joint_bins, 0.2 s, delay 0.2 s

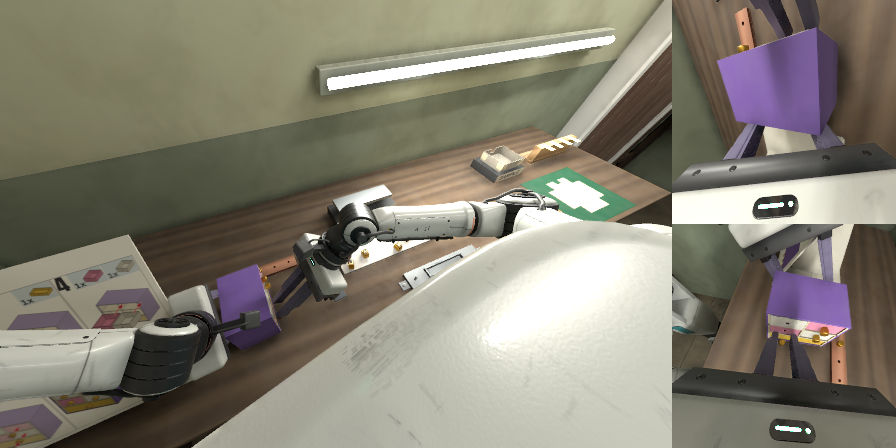R joints 35 52 -61 124 -110 53 154, 356 -44 57, 10 66 -74, 99 -12 3, 21. L joints 100 17 -132 126 -140 65 31, 416 70 47, 51 -7 -85, -85 12 -52, 70. Torso joints 387. Base. Camera 135 -42 552, 54 -36 -76, -55 -84 0

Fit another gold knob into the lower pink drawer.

126 133 130 129 132 126 124 43 128 128 128 128 128 128 128 139 128 128 128 128
